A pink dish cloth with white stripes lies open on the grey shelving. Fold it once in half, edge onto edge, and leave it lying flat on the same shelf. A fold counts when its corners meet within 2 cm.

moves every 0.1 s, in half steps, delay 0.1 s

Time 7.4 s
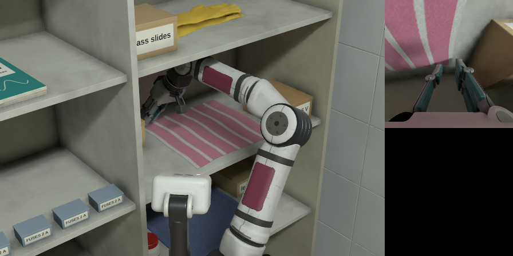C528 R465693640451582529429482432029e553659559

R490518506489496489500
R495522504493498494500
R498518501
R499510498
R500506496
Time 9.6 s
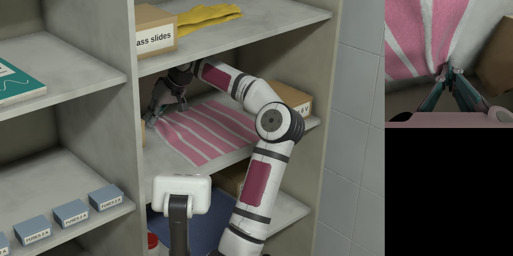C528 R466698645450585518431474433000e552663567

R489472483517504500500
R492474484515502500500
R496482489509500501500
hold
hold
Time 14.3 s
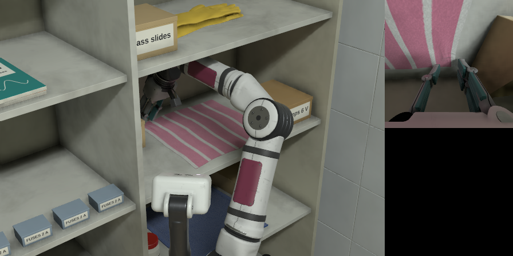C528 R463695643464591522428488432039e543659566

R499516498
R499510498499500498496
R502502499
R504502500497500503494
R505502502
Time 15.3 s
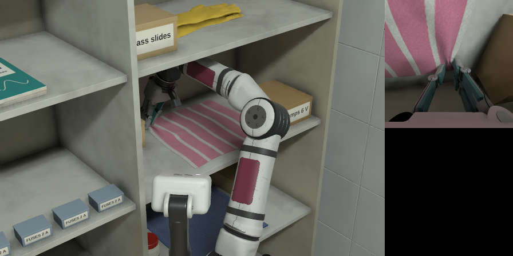C528 R464698644463591517427483434017e544661569

R509502505492500507500
R508502503491500510496
R508502503493500509500
R509502505495500509495
R506502504
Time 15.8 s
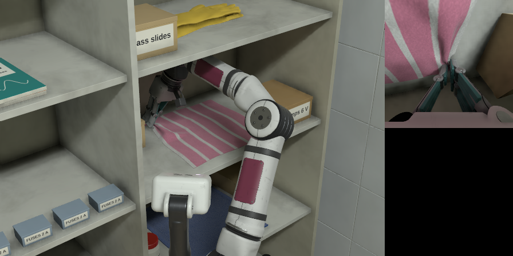C528 R466699646456589511429472436003e547664573

R505502502
hold
hold
R503502501
hold
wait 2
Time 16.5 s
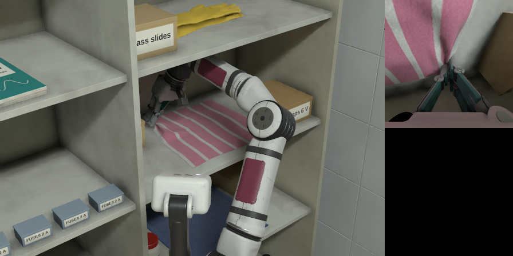C528 R467699647454588510429470436002e548665574

R504492499506502504500
R506480498513504510500
R507466497517508517500
R510458498520512522500
R513456501520514524500
R517456504518514525500
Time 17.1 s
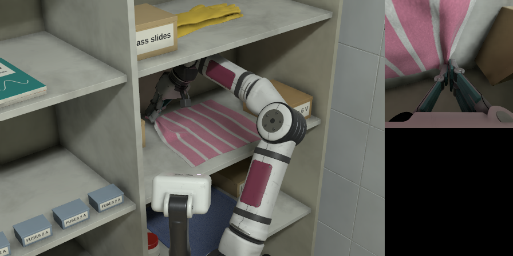C528 R468692647444579525428469437002e557662562

R520456507517516526500
R525454509514518525500
R527454513511518523500
R533452519510518526500
R545454527510520526500
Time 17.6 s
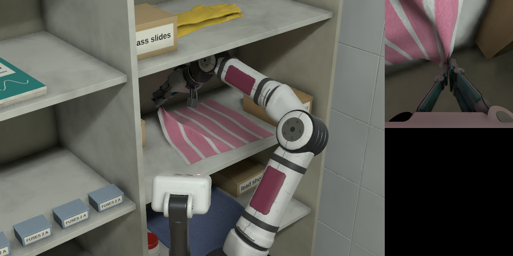C528 R475681651434560544427460444002e566663552

R555458536507522523500
R563470546501518519500
R567482551497512514500
R559494548497506508500
R546502536497502503500
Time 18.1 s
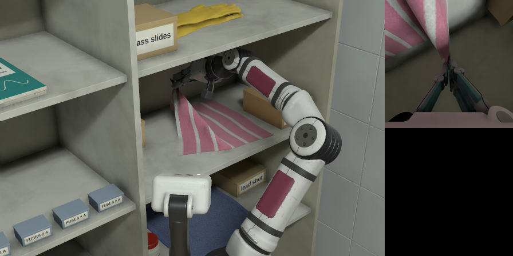C528 R491673663431547555428448455002e572667554

R524502517498502501500
R508500503
hold
hold
hold
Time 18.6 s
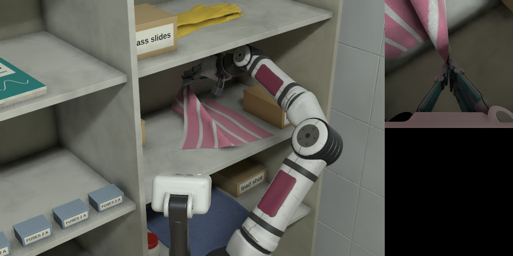C528 R495674667432548556427447456002e573669556

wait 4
R499494496
hold
R499494496
Re504504505
hold
hold
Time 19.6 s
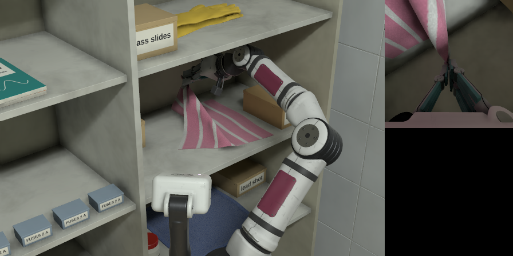C528 R495674667432548555427447456002e573669556

R512506508500500496500
R523516521503498492500
R529524530499494487500
R532532533493492483500
R529536530486490482500
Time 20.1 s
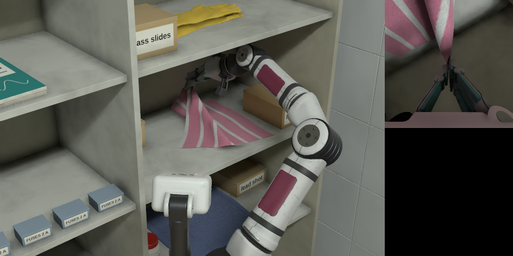C528 R500679672434553553425453454002e573672563

R525536527485490482500
R519532521485490484500
R511524513489494489500
R506512504495498493500
hold
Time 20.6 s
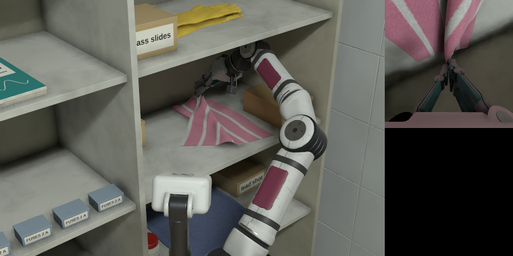C528 R505688679438567541423457453002e567676574

R501496497
R501496497500500500500
hold
hold
hold
R506506504496498495500
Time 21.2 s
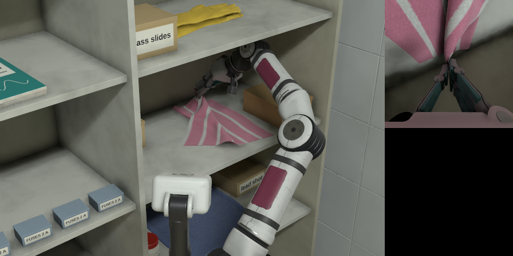C528 R505688678438567540423458453002e567676574

R511518513491494493500
R515528516486492491500
R517532515484492487500
R511526511485492489500
R507516506488494492500
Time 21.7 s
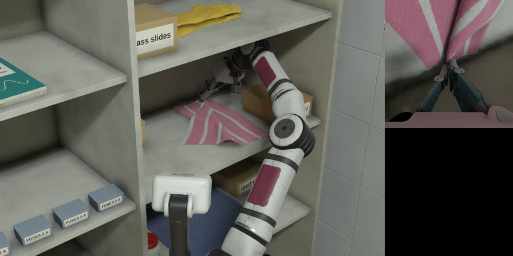C528 R508695682442576529422459452002e560682586

R505508502493496494500
hold
hold
R499494496
R499494498500500500512
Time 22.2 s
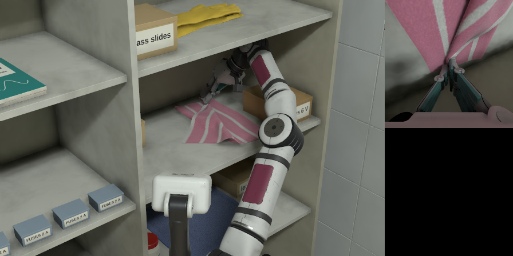C528 R509697683444579524422459452002e557683589

R504492500
R511490502500500500521
R513488501
R511486502503502501500
R506476500510504503500
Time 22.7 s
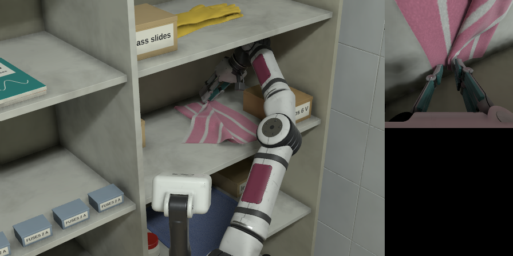C528 R511696684444579524422459452026e556683590

R502464493517508504500
R498454479521514505500
R494454462524520506500
R488462436521528505500
R482474415514532503503
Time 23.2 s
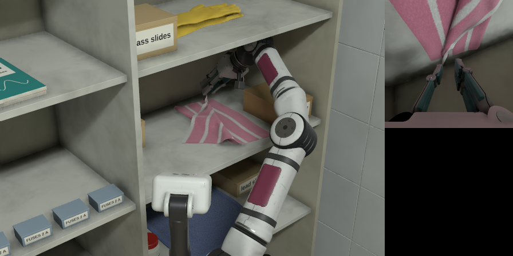C528 R511687679445571544418464456026e567671568

R475484403507532497500
R474494401504534494504e461426361
R473498397503534490500e456442371
R474502401501534487500e463462390
R474502401501534487500e471476408
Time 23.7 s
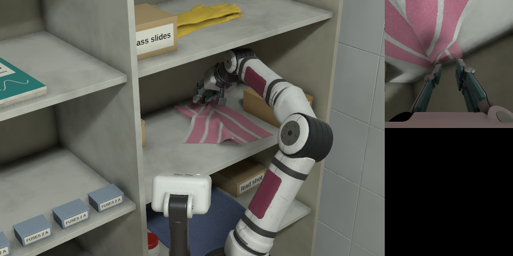C528 R504685653466570564406470483031e559654531

R473502399499534487503e467482416
R477508404491532488500e462484435
R478518412481528490500e466486464
R483520429478522494500e475492486
R488516447479516495500
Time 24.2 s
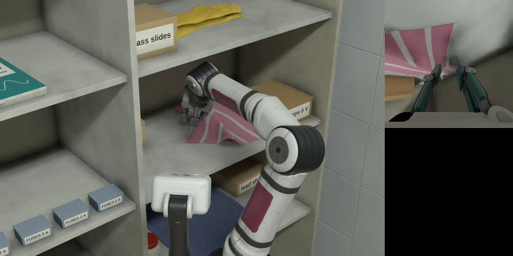C528 R497690628493577564403481512034e551650516

R497508469486510497500
R501498487
hold
hold
hold
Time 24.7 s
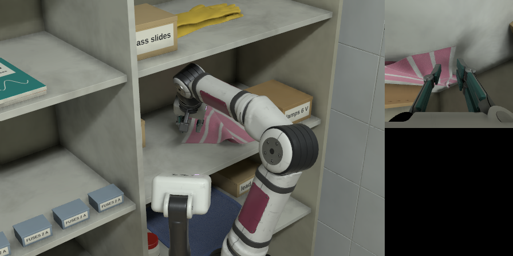C528 R496692623498582558403484520034e549649516

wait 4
R503496501
hold
R502498499
hold
hold
R500498500492496501500
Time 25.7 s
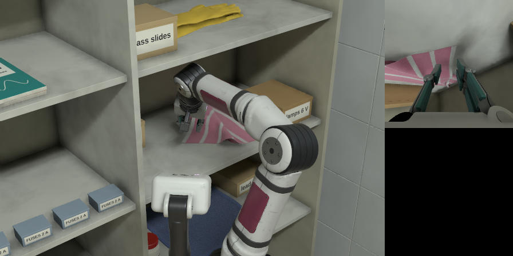C528 R496692623498582558403484520034e549649516

R498500505483492500500
R495508509477490501500
R495516509474488499500
R496522506478490500500
R498522501487496501500
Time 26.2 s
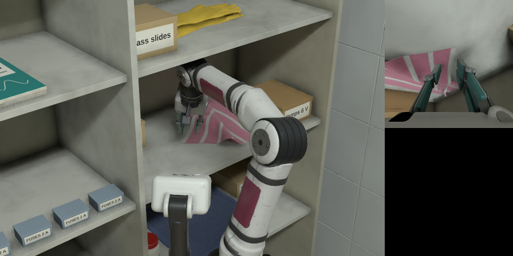C528 R495695625494591542402487514034e541647524

R502516499494500500500
R502508499498500501500
hold
R501500497
hold
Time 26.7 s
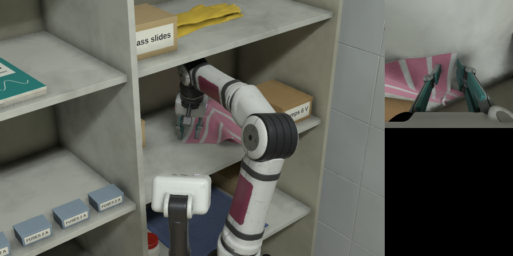C528 R495699626494592538402488514034e540647525

hold
R504500499499500503494
R507502497500500504488
R509502496500500506500
R509500496501500508494
R510500498501500508500
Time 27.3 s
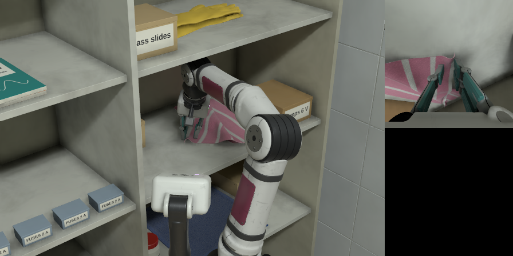C528 R496699625490592538402484514016e543648524

R510500498501500508494
R512502497503500512500e535510497
R511500496503500514497e541512495
R511500496503500514500e536512494
R509500496503500512495
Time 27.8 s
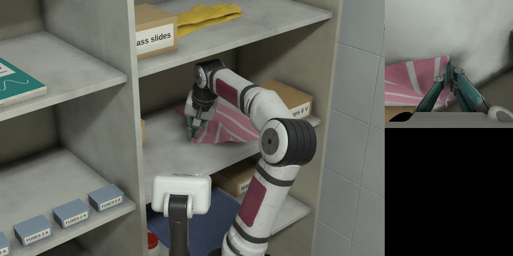C528 R499699625480590539405473513003e551650523

R507500497501500508500
R506500498
R506500498
hold
hold
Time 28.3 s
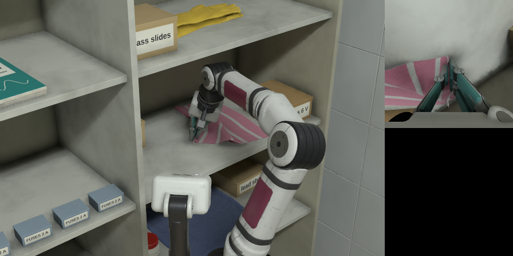C528 R500699625476589540406469513001e554651522

hold
R503494497508504499500
R505488496518506497500
R510472498528506494500
R520458501534504493500
R539446506536496492500
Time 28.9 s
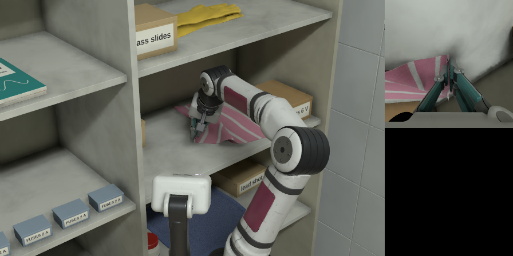C528 R501696625481582554405470512001e557652514

R559440513533486491500
R571446517527480492500e567536485
R582454517524476491500e580546496
R588470515517470489500e587556509
R591486514509468490500e589562525
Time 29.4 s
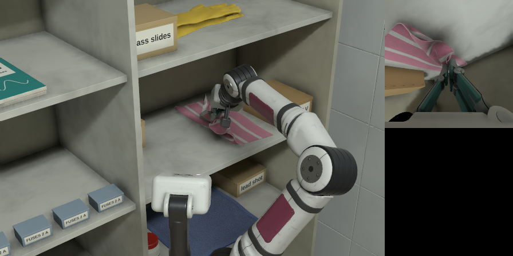C528 R519683629476567570403477488001e576664510

R586506511498468490500
R578518508490468487500
R559524503489474487500
R540522499489482489500
R521512498493492494500
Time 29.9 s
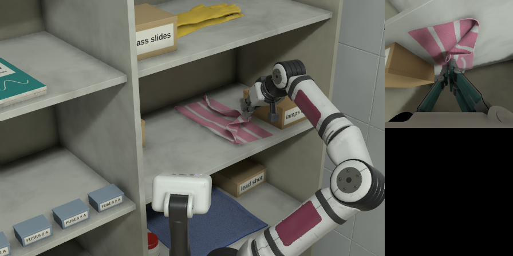C528 R540686632464573559409485462001e590676520

hold
hold
hold
hold
R499496498
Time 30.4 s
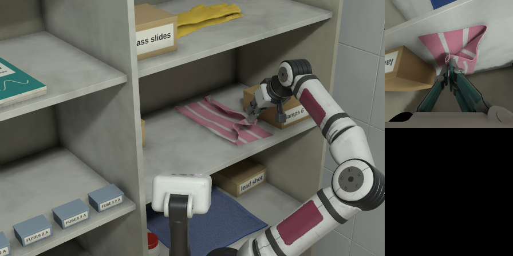C528 R541687633464574556409486460001e590676521

hold
hold
hold
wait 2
R499496496
hold
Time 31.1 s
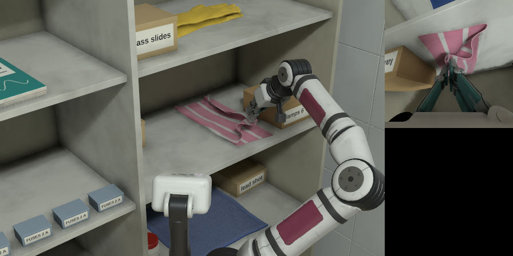C528 R541687632464574556409486460001e590676521

hold
hold
R509504496497494497500
R517512495494490496500
R523520498493488494500
R525522499490488491500
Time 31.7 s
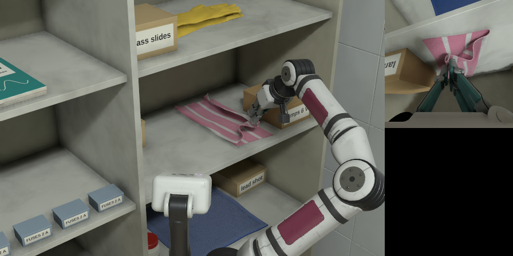C528 R544690632463577552411488455001e592678523

R522524500487490490500
R518524502485492489500e498502533
R513520501486494491500
R508512503491496493500
hold
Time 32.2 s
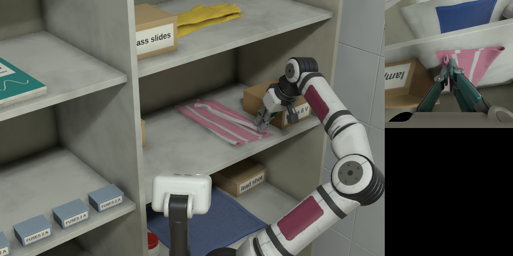C528 R549697633467586540414489451001e592678530

R501498497499500498500
hold
hold
hold
R504496500500500500510
R509494501500500500518
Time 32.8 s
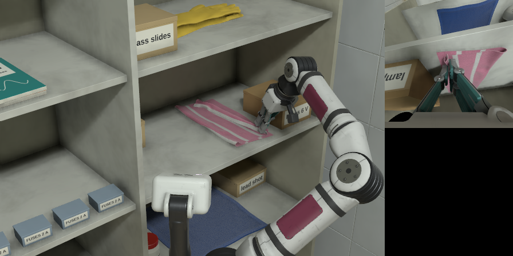C528 R549697633468586539414490451007e591678531

R509494501
R507494502501500502500
R504482499506500504500
R502468495513502506500
R502462495516502509500
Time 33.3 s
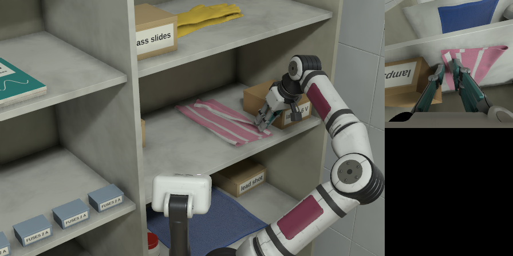C528 R551693634465583543414490451020e592679529

R502462495516502509500
R501476497
R500490496
R499496498501500502500
hold
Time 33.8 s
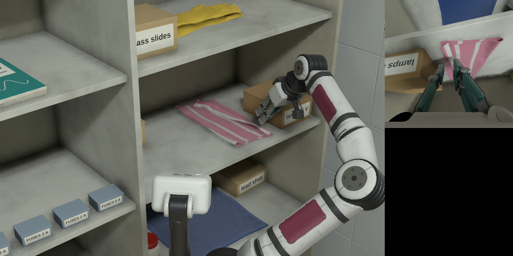C528 R551689633462578549414489451020e593680526

hold
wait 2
R478494509503498501497
R454490520503498503500
R431490531503498503495e485486538
R417492539503496503493
